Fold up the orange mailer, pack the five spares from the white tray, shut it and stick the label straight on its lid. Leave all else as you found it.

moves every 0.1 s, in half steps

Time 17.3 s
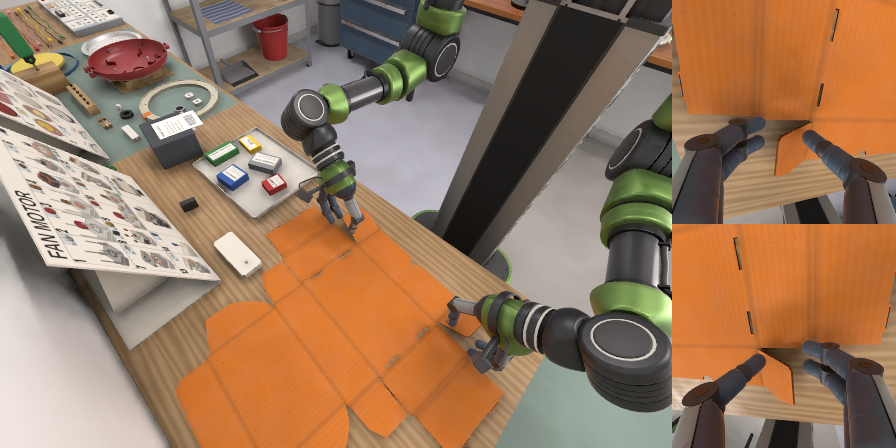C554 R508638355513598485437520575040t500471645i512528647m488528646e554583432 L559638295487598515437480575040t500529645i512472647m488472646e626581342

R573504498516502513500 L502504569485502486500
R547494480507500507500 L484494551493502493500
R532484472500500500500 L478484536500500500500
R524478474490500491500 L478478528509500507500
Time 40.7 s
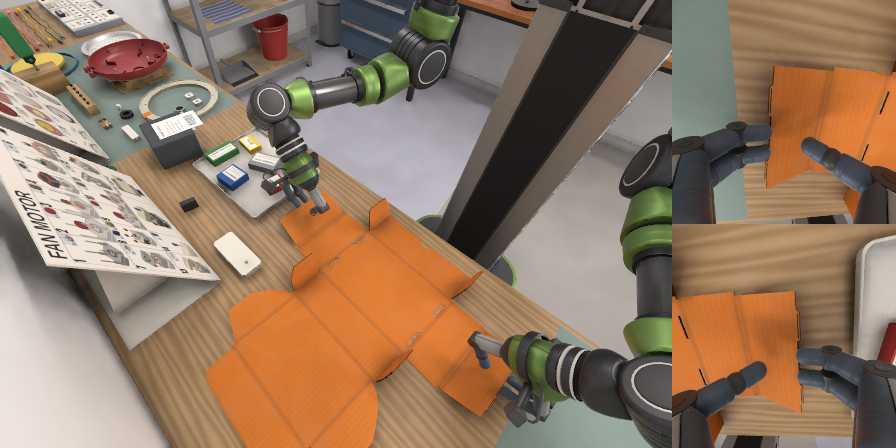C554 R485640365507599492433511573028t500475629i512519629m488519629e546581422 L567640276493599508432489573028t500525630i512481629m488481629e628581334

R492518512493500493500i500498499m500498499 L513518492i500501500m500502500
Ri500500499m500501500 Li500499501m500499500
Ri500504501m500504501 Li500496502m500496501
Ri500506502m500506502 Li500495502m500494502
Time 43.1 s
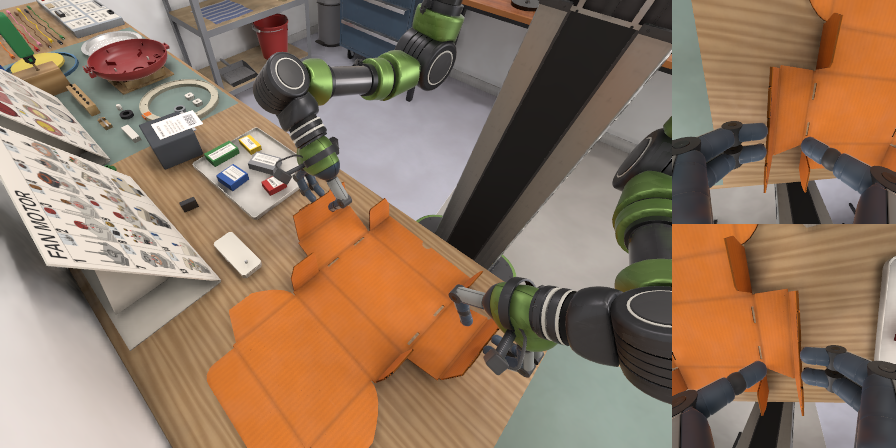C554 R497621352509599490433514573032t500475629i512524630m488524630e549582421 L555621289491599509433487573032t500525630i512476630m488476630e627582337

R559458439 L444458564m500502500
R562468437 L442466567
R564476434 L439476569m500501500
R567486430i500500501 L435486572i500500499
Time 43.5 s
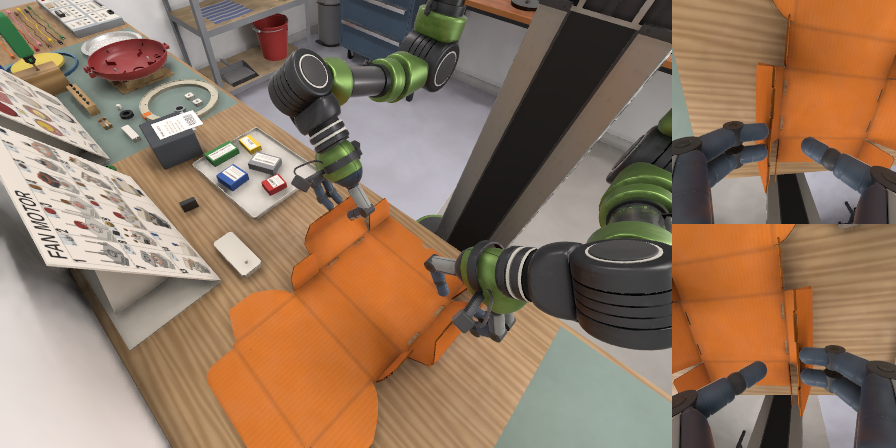C554 R506616342509599490433513573031t500475629i512523630m488523630e550582419 L546616299491599509433487573031t500525630i512477630m488477630e625582338

R560494437m500500501 L442494567i500499500m500500501
R519494482 L483492521
R468492538i500501500m500501501 L535492466m500499501
R427500584m500501500 L578500420
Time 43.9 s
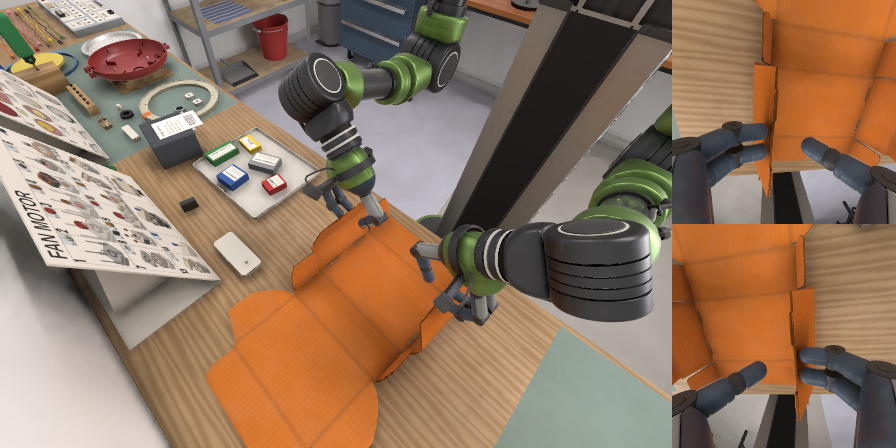C554 R510615338509599490433513573032t500475629i512523631m488523631e551581418 L543615303491599510433487573032t500525630i512476630m488477631e624582339

R408514603 L596516398i500499500
R410532603 L595532401m500499500
R419542593 L586542410502500502500
R431534581493500493500 L574534424509500507500
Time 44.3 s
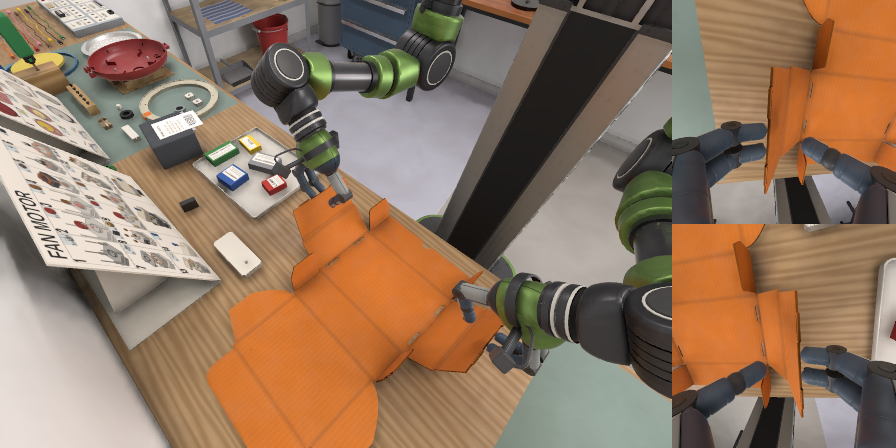C554 R495619355510599489433515573033t500475629i512524631m488524631e548581421 L558619287490599511433485573033t500525630i512476630m488475631e627582336

R440520567485500486500 L562520437515500514500
R459506548485500486500 L543508456515500514500
hold
R492498512495500497500
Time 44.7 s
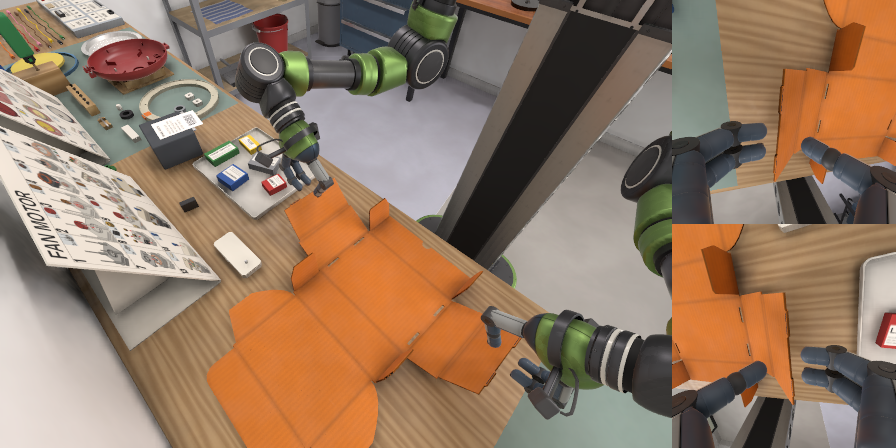C554 R489621361516597483434523571032t500475629i512524631m488524631e545581422 L564621280484597517434476571033t500525630i512476630m488475631e628581332

hold
R500500502
hold
Li500500501
Lt500507506i500494506m500494505
L502498502t500522515i500479515m500479514
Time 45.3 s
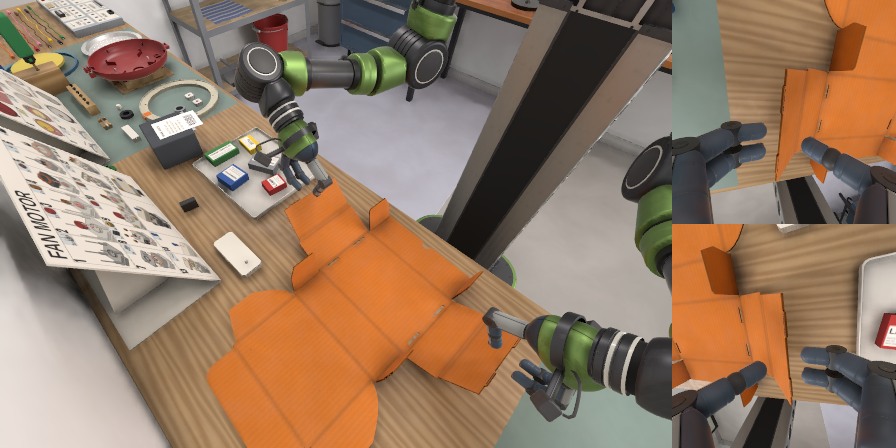C554 R488621362516597482434524571032t500475629i512524631m488524631e545581422 L564621280483597518434476571035t500527631i512474632m488474632e628581332

Lt500539516i500462516m500462516
Lt500538510i500459509m500459509
Lm500472502
Li500486499m500487499
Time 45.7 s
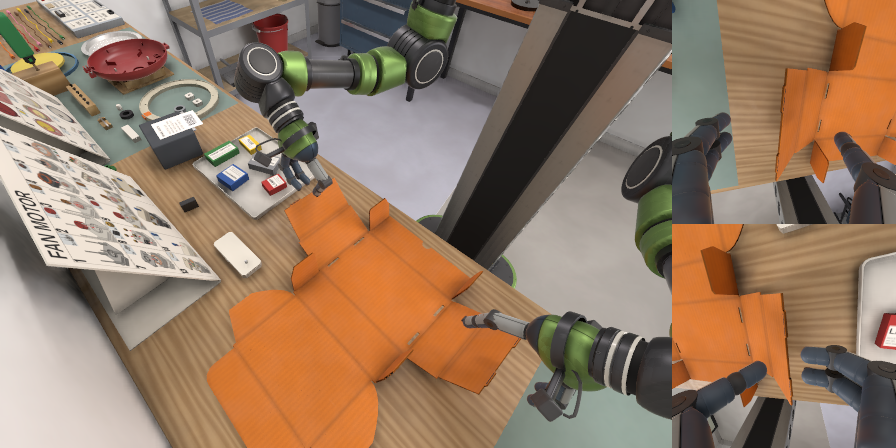C554 R489621362516597482434524571032t500475629i512524631m488524631e545581422 L564621280483597518434476571114t500566647i512434648m488435648e628581332

Lt500507498m500495499
Lt500504499
Rm500501500 Lm500499500
Rt500493506i500506505m500506505 Lt500501500
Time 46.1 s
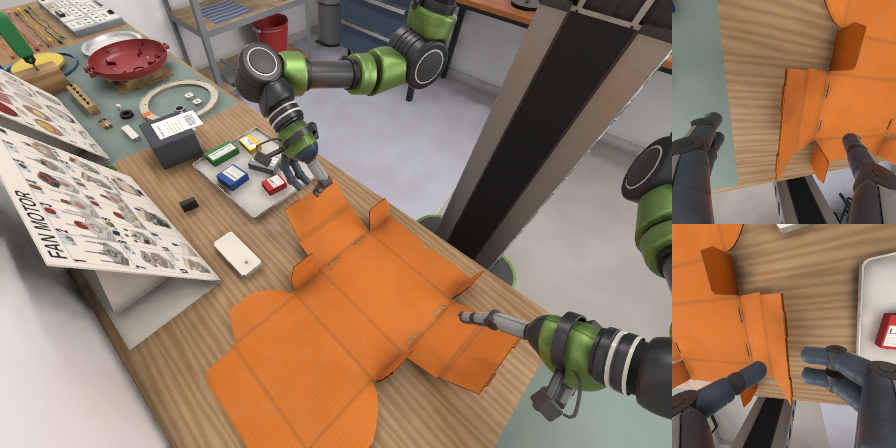C554 R489621362516597482434524571033t500475629i512524631m488524631e545581422 L564621280483597518434476571126t500575645i512426647m488426646e628581332

Rt500478515i500521514m500521514
Rt500461516i500538516m500538516
Rt500461510i500542510m500542510
Rt500475503
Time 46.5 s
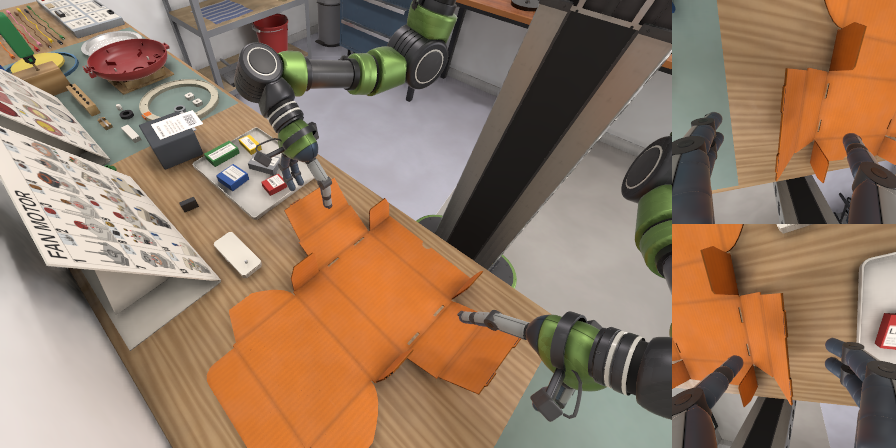C554 R489621362516597482434524571104t500439647i512560648m488560648e545581422 L564621280483597518434476571126t500575645i512426647m488426646e628581332

Ri500514499
Rt500494499i500504499m500504499
hold
R500496498t500502499i500496500m500496500 L503496506498500500500t500496500i500505500m500505500
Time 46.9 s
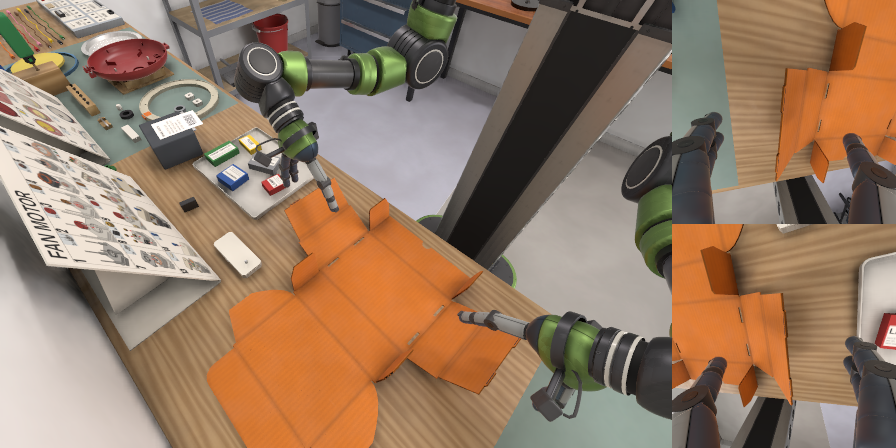C554 R489621362516597482434524571126t500426646i512574647m488574647e545581422 L564621280483597518434476571126t500575645i512426647m488426646e628581332

R494484479504500501500t500511500i500488500m500488500 L511480529487498508500t500488500i500512500m500512500
R484468456508500501500t500511500m500488500 L524462557476496514500t500488500m500512500
R479454437512498500500t500511499i500490499m500489499 L534450581465496522500t500489499i500510499m500511499
R476448429512498500500t500510499i500490499m500489499 L539446595462496525500t500489500i500510500m500511500
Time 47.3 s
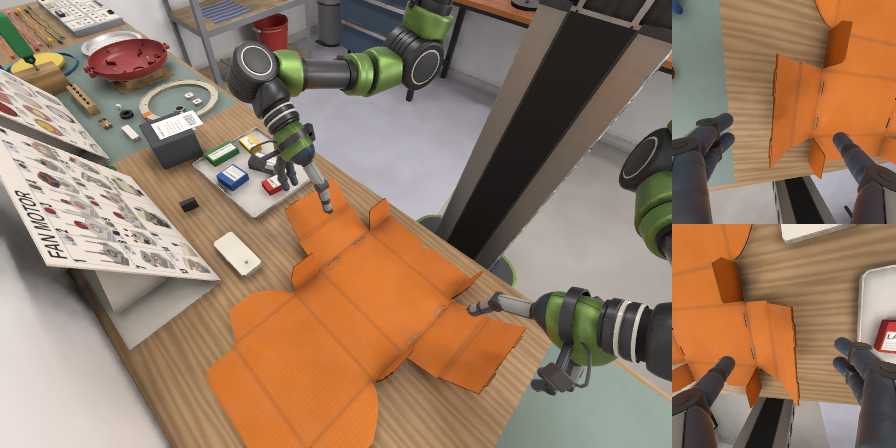C554 R487618357516598486434522572106t500438646i512561647m488560647e541580419 L566617286478597508434479572106t500562646i512438647m488439647e633583342

R475450423514498502500t500511500i500489500m500489500 L539454599460494527500t500488500i500511500m500512500
R474458419514500502500t500512500i500488500m500488500 L537466599460492527500t500488500i500511500m500513500
R477472413516500501500t500512500i500488500m500487500 L537484599458482526500t500489500i500511500m500512500
R481486410518500501500t500512500i500488500m500488500 L535500599458474526500t500488500i500511500m500512500
